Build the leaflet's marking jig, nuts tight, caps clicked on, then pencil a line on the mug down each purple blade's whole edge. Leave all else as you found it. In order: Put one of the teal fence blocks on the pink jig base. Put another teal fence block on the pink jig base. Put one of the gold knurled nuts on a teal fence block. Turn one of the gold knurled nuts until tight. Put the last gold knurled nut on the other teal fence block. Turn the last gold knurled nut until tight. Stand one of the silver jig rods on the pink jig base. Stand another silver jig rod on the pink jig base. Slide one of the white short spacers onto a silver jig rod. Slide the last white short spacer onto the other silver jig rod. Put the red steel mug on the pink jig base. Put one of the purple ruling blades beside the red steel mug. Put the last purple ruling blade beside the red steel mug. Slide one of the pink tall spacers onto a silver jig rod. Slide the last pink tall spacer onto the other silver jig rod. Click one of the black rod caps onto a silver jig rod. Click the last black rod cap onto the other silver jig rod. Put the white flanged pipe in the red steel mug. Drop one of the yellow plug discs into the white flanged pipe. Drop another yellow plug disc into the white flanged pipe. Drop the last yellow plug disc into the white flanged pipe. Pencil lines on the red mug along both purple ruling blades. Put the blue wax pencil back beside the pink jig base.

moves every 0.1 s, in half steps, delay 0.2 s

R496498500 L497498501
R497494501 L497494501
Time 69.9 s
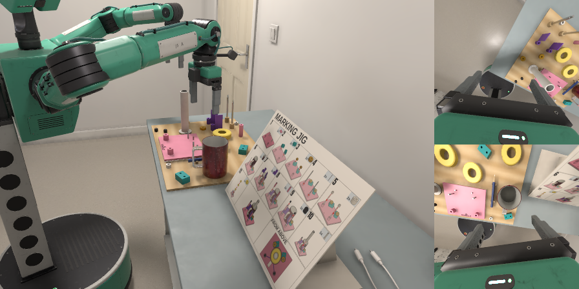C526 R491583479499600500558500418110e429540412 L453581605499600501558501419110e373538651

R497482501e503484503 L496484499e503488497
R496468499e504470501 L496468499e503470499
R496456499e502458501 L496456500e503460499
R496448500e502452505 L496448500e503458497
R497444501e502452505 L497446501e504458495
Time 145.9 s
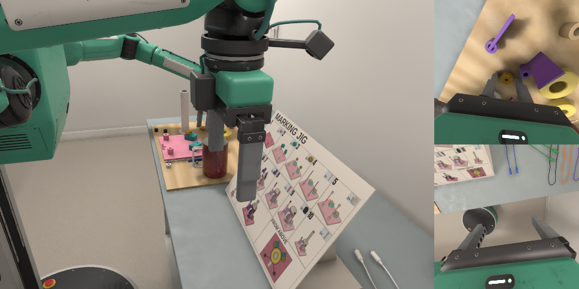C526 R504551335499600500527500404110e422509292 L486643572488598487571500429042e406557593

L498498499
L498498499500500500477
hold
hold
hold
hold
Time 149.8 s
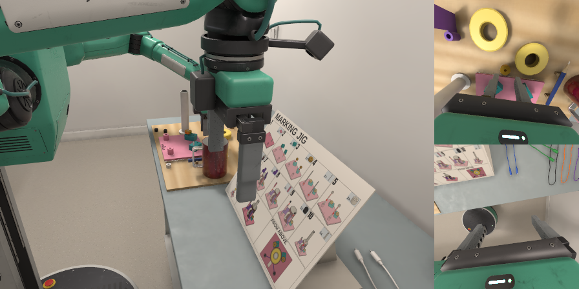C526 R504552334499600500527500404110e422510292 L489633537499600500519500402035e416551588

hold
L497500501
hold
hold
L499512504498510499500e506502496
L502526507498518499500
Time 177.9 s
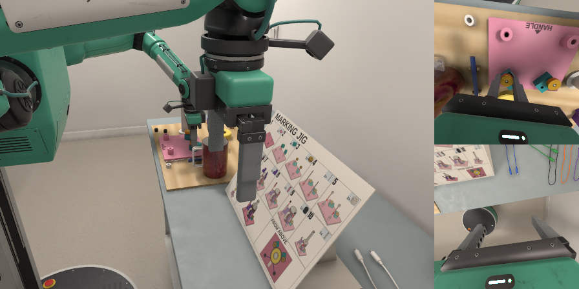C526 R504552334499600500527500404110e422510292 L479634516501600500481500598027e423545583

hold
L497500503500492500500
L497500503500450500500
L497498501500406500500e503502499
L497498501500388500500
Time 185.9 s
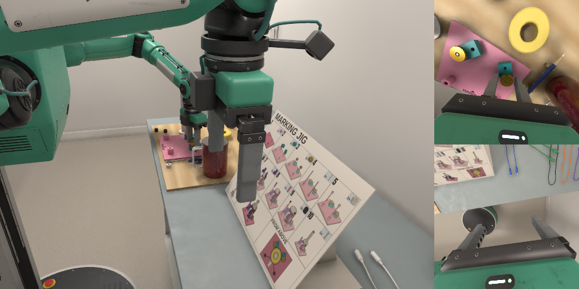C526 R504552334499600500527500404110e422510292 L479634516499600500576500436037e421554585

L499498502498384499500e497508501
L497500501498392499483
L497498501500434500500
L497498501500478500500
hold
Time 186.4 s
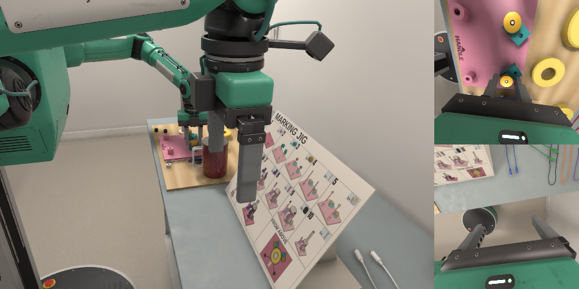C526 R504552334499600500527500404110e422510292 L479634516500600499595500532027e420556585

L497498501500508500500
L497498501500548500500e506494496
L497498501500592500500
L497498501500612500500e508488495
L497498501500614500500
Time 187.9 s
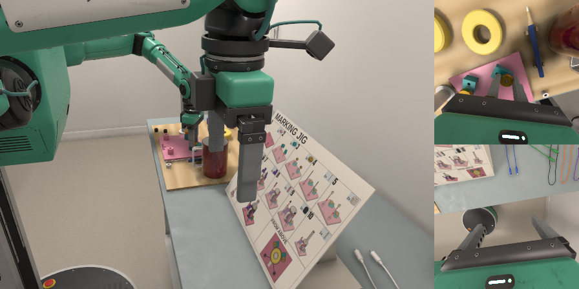C526 R504551334499600500527500404110e422509292 L479635516500600500452500412027e422550584

L497498501501614498500
L497500501503614499500e505490498
L497500501503616499500
L498498499501616498500
L498498499500616500500e503490497
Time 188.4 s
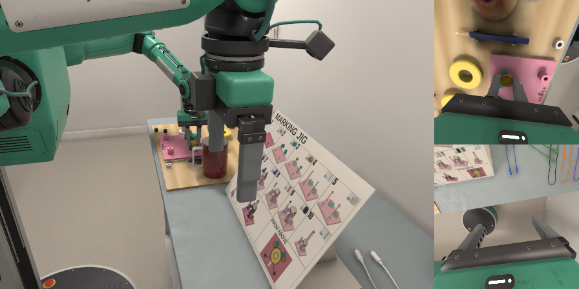C526 R504551334499600500527500404110e422510292 L479635516500600501400500503027e423548583

L497498501500616500500
L499498502501616498500
L499500502501610498500e503492497
L497500501500568500500
L498498499500524500500
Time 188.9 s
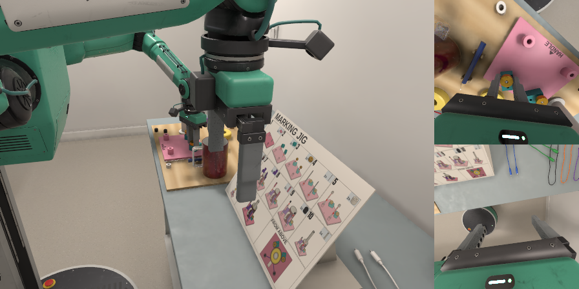C526 R504552334499600500527500404110e422510292 L479635516501600500456500590027e423545583

L498498499500504500504
hold
hold
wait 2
L500498500498534499500
L500498500500566500500
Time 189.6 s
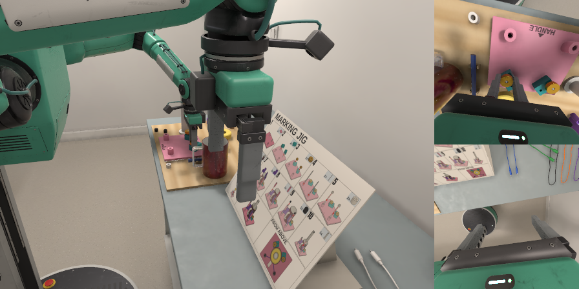C526 R504552334499600500527500404110e422510292 L479635516501600500474500597027e424545583

L498498499500578500500
L498498499500574500500
L498498499498546499500e500496500
hold
L496498500
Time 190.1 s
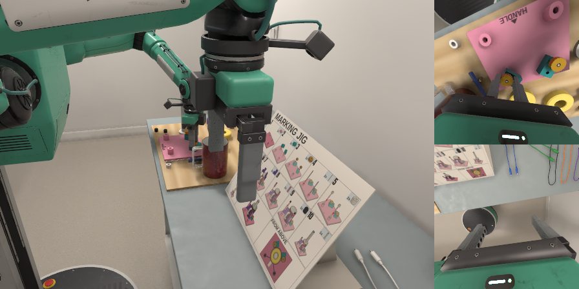C526 R504552334499600500527500404110e422510292 L480635516500600499532500595027e424545583

L496498500500502500500
L496498500500502500510
hold
hold
hold
L499496502
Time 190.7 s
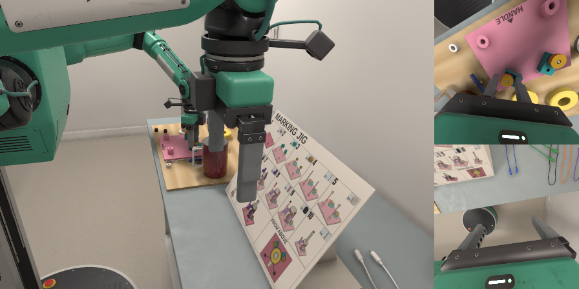C526 R504552334499600500527500404110e422510292 L479635516501600499533501594037e423544583

L499478502
L500456506500498500489
L510454523500488500500
L524462543500474500500
L542466569500460500500e483486511
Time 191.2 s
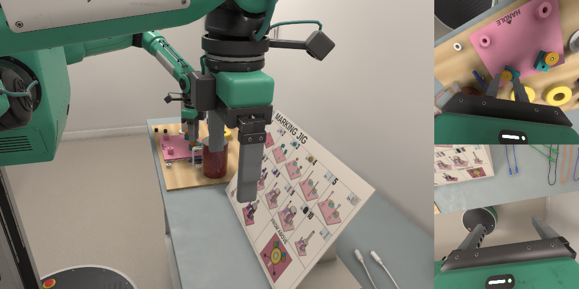C526 R504552334499600500527501404110e422510292 L481628518500600499529500596026e421541584

L555464591500450500500e481484512
L560464602500444500500e486488508
L560464602500442500500e495492502
L562462602500442500500e503492497
L562462602500444500500e512492492
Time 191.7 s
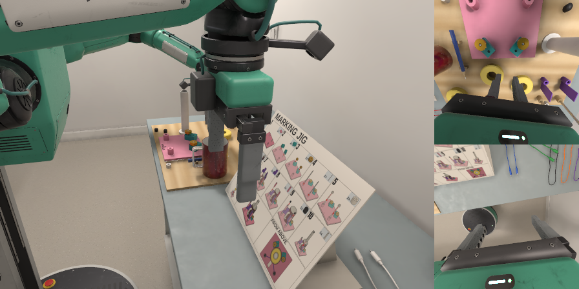C526 R504552334499600500527500404110e422510292 L496618542500600500483500598026e417538587

L558464597500446500500
L552468588500450500500
L545474575502458501500
L536480558502466501500
L525488541501476498500
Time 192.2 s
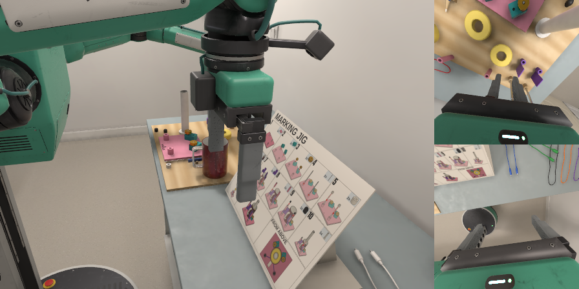C526 R504552334499600500527500404110e422510292 L511609567499600499438500579026e421537584

L517492530501484498500
L515490529500484500500
L514488526502486501500e519494484
L509498516503490499500
L503506508501496498500
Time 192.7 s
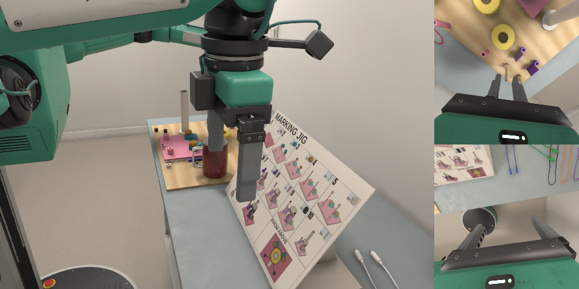C526 R504551335499600500527500404110e422510292 L517607577499600500425500566026e425537581

hold
hold
hold
hold
L497518501
L497538501
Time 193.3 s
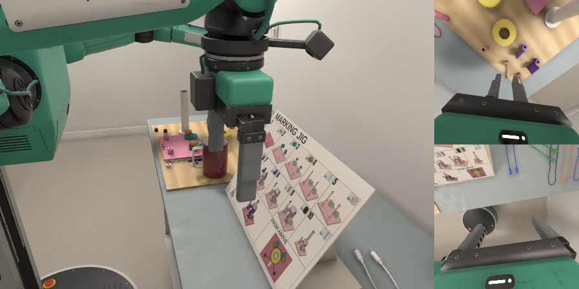C526 R504552334499600500527500404110e422510292 L518608578500600500424500564026e426537581

L499556502
L499562502
L497556501e516526491
L498542499
L498528499
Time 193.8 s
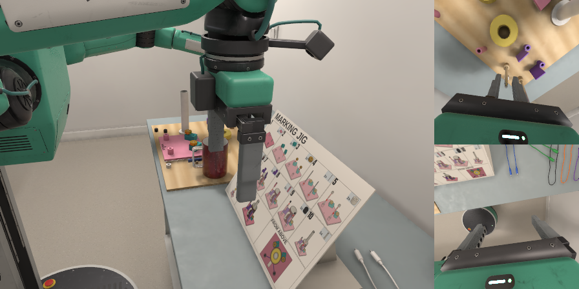C526 R504552334499600500527500404110e422510292 L518621578500600500424500564026e428544580

L497516501
L497506501
hold
hold
L497498501500498500474
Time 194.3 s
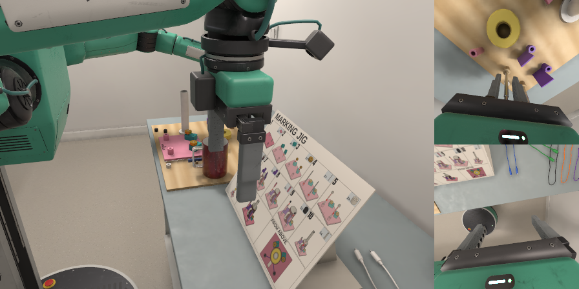C526 R504552334499600500527500404110e422510292 L518627578500600500424500565026e428546579

hold
hold
hold
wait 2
L497474501
L496450499
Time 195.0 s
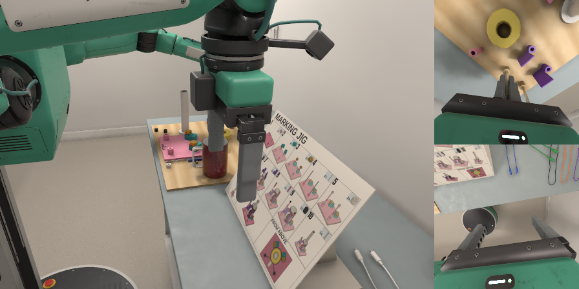C526 R504552334499600500527500404110e422510292 L518626578500600500423500564007e428546579

L494440498
L488446491
L474462473e483474511
L456480451e474476518
L434486432500498500500e460476526
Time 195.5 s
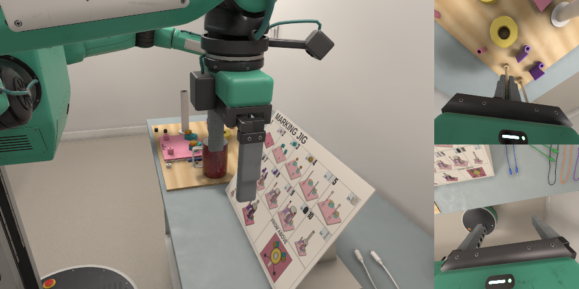C526 R504552334499600500527500404110e422510292 L517614576500600500423500564007e424540582

L416486421500496500500
L406486420499496502500
L400486424497496501500e450484526
L398488431497496501500
L399488440499496502500
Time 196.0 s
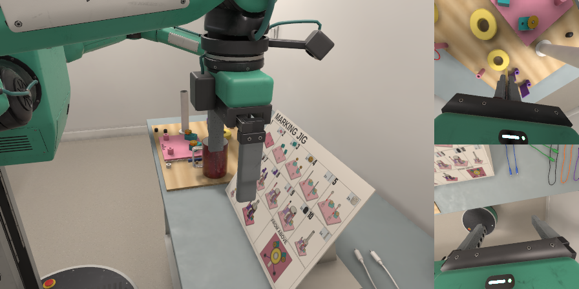C526 R504551334499600500527500404110e422510292 L497611556500600501421500562007e410534590

L408492455499496502500
L420496468e459498517
L438498479e467498513
L452498486499498502500e475500510
L456500487e478504509
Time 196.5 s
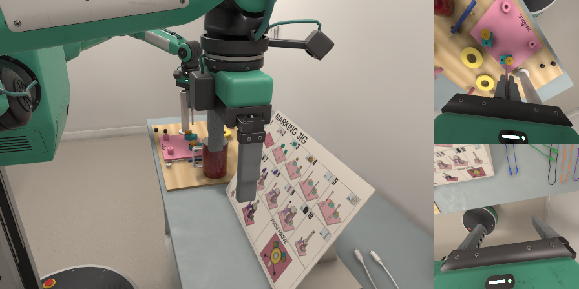C526 R504551334499600500527500404110e422510292 L473609543501600500420500560007e397533596

L453502489500498500500e473502509
L440502488
L430504488500498500500
L435508490
L453514493
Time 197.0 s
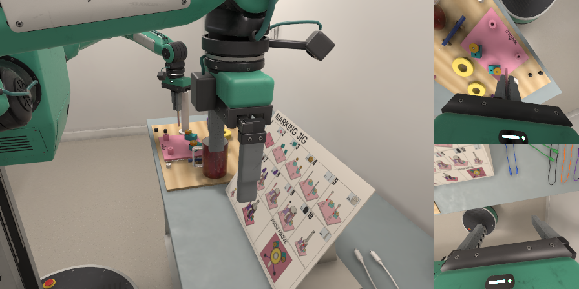C526 R504552334499600500527500404110e422510292 L458609539500600500419500558007e387534599

L476518495
L494518500
hold
L497502501
hold
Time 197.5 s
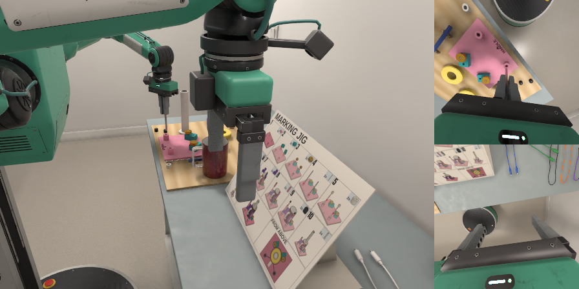C526 R504552334499600500527500404110e423510292 L451614538500600500418500558007e384537600

hold
L498510499500498500500
L498522499
L498528499e511504498
L497528501e506502500
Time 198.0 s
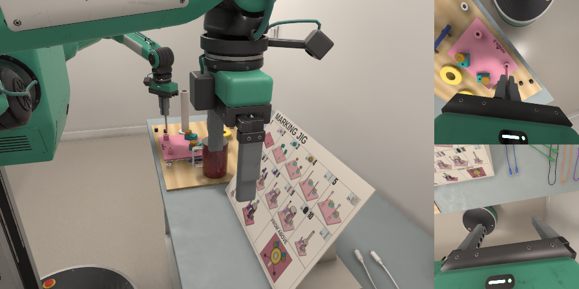C526 R504551334499600500527500404110e423510292 L450615538500600500418500557007e385538600

L497534501
L499544502
L500538504
L499532504
hold
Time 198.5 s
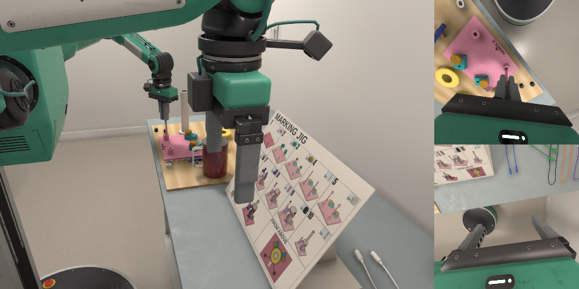C526 R504552334499600500527501404110e423510293 L450620537500600501418499557008e386538599

L498518499496500499500
L498516499
L498510499
L498504499
L498500499
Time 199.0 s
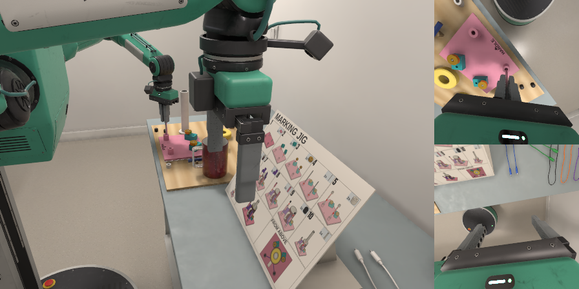C526 R504552334499600500527500404110e423510293 L450621538500600501418499557007e386539599

L498498499
L497492497
L495486496
L496488499
L496492499
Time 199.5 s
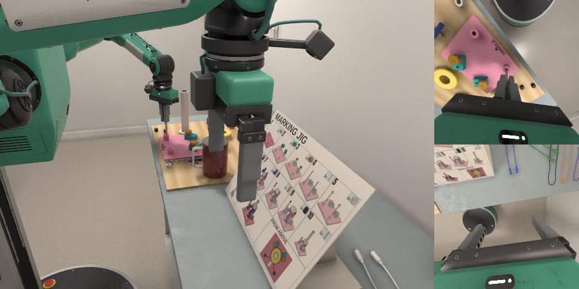C526 R504551334499600500527500404110e422510292 L450620537500600499418500557007e385538600

hold
hold
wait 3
L496500500
hold
hold
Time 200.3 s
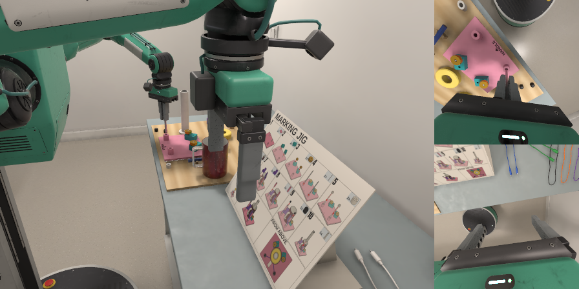C526 R504551334499600500527500404110e422510292 L450619537500600499418500557007e385538600

hold
L500508500
L500514500
L497516501
L497512501
L497506501
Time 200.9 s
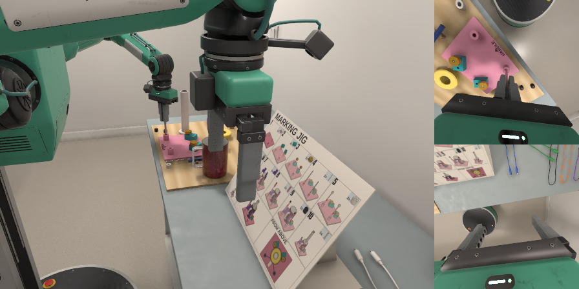C526 R504552334499600500527500404110e422510292 L450621537500600499418500557007e386539600

hold
hold
L497512501
L497522501
L497522501
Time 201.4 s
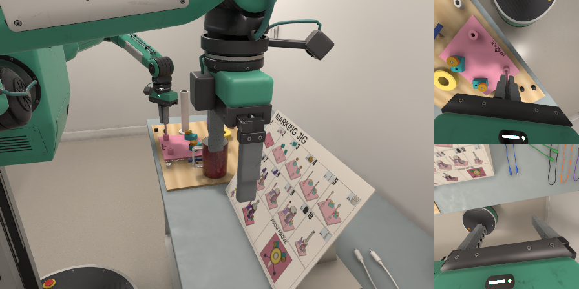C526 R504551334499600500527500404110e422510292 L450622537500600499418500557007e386540600

L497516501
L497508501
hold
hold
L497504501502500501513
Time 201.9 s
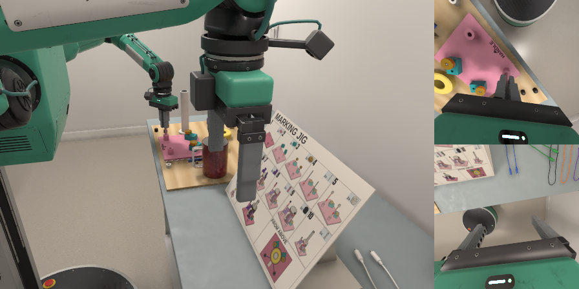C526 R504552334499600500527500404110e422510292 L450627537500600499418501557007e387541599

hold
L497500501500500500500
hold
L498494499
L498476499e501488498
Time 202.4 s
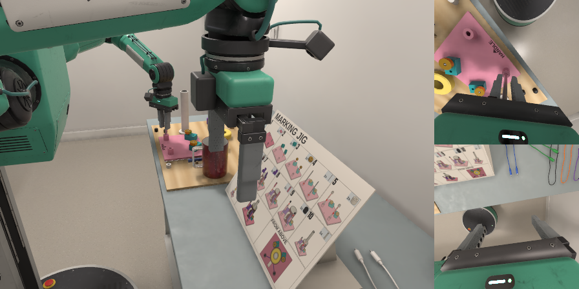C526 R504552334499600500527500404110e423510292 L450627537500600500418500557020e387541599

L498452499e494478500
L498426499e487472499
L497412501e483470500
L499416502
L502428505500496500506
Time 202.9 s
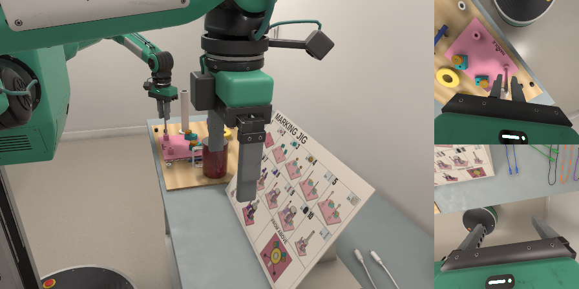C526 R504552334499600500527500404110e422510292 L450612537500600500418500557020e384536600

L519448522500486500500
L540464541500476500500
L561468559499466502500
L574468571500460500500e524484492
L574476571500460500500e527480491
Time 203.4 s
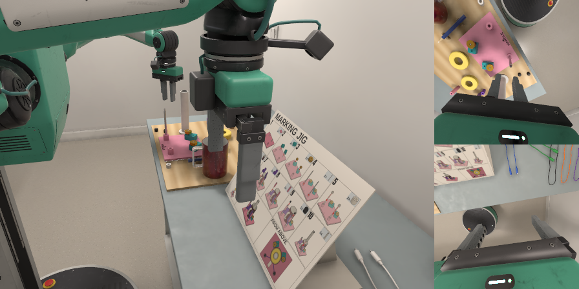C526 R504552334499600500527500404110e423510292 L459599546499600500409500542026e383532599

L566484563500462500500
L555492553501468498500
L542498542501476498500
L531500531503482499500
L524500526503486499500
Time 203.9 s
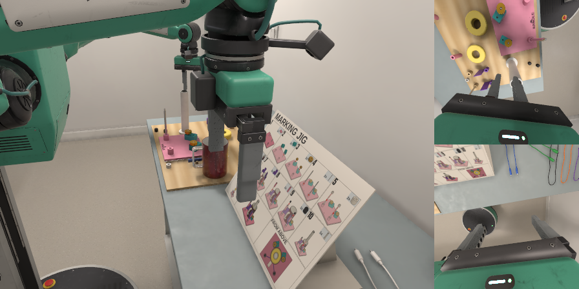C526 R504551334499600500527500404110e422510292 L476595562500600499401500511026e390530597

L531502531501482498500
L546508543500474500500
L563518560500464500500e549498482
L576526571501458498500
L581526575501456498500
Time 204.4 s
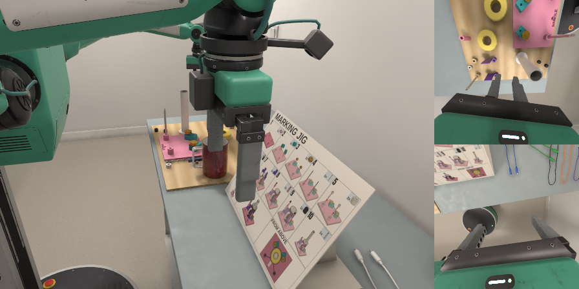C526 R504551334499600500527500404110e422510292 L488597573499600500401499488026e398530595

L579526575500456500500
L571524567501460498500
L560520557501464498500e569516464
L547516546503472499500
L534512534503480499500
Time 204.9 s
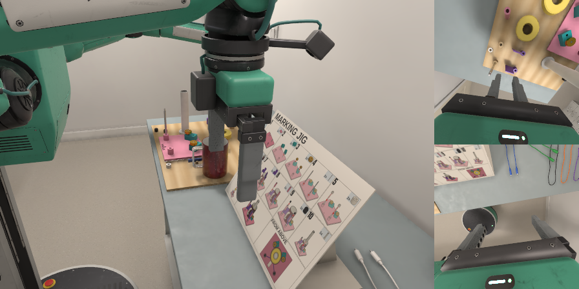C526 R504551335499600500527500404110e422510292 L508605592499600499413499451026e417534587

L518514520501490498500
L505514508501496498500
hold
hold
L498498499
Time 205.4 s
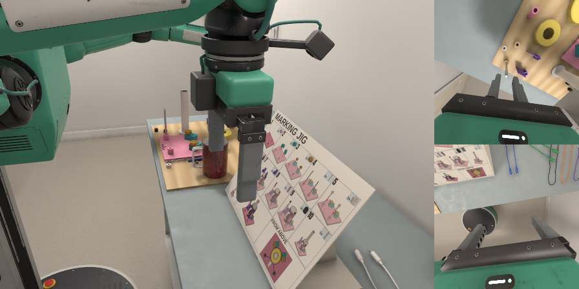C526 R504551335499600500527500404110e422510292 L514608597500600500418500442026e423538583

hold
hold
hold
L497516501
L497538501
L498554499
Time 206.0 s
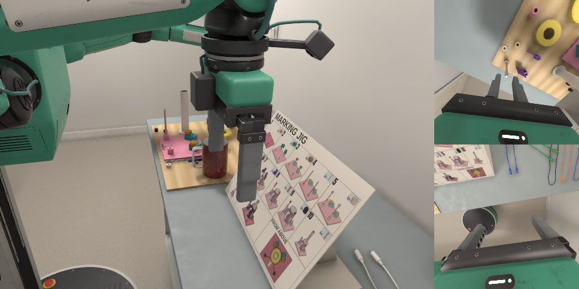C526 R504552334499600500527500404110e422510292 L514608597500600501418500443026e423538583

L498560499
L498554499e516526491
L498542499e514518490
L498528499
L496516499
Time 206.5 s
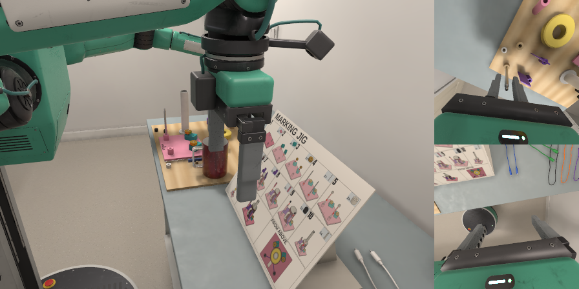C526 R504551335499600500527500404110e422510292 L514623597499600500418500443026e425545582

L498504499
L497500501
hold
L498498499500500500474
hold
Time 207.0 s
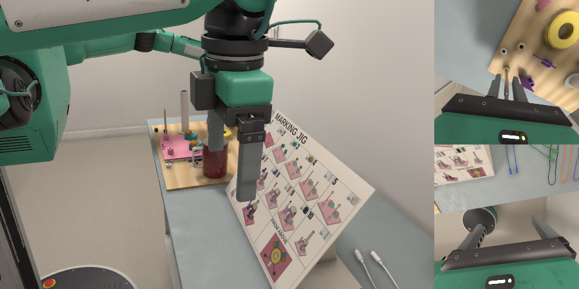C526 R504551334499600500527500404110e422510292 L514626597500600500418500443026e425546582

hold
hold
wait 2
L497474501
L496450500
L493438495
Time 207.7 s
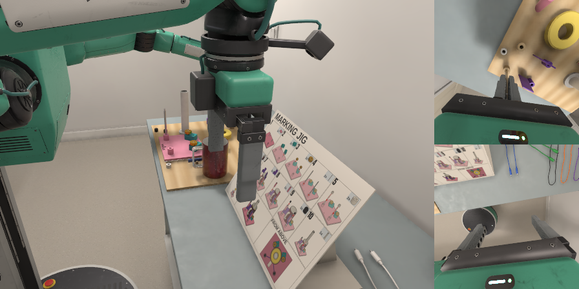C526 R504552334499600500527500404110e422510292 L514626597499600500418500443007e425545582

L490440488
L476444467e478464513
L463454445e465460519
L458460437
L459462438
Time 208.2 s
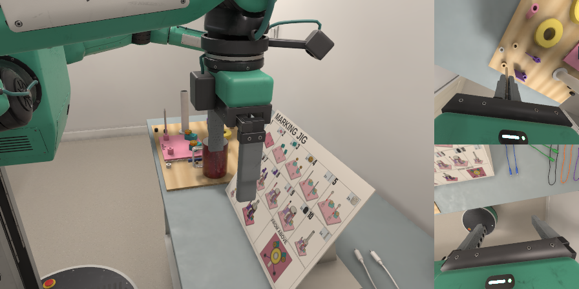C526 R504551335499600500527500404110e422510292 L511611591500600501418500443007e418536586

L466472449
L471486459
L475494465
L478498468
L479498471
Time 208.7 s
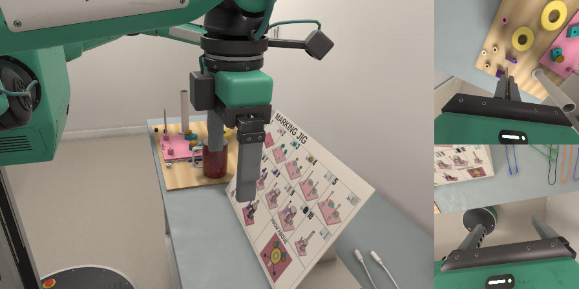C526 R504552334499600500527500404110e422510292 L502604577500600501418500443007e410532590

L479498471e497494501
L474500460e493490502
L463502445e488490504
L447506424
L439508406
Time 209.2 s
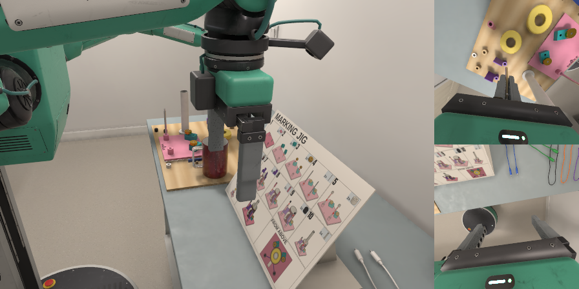C526 R504552335499600500527500404110e422510292 L495604567500600500418500443007e407530591

L436508399
L434508398e501492498
L432510397e512490492
L433510395
L436510399
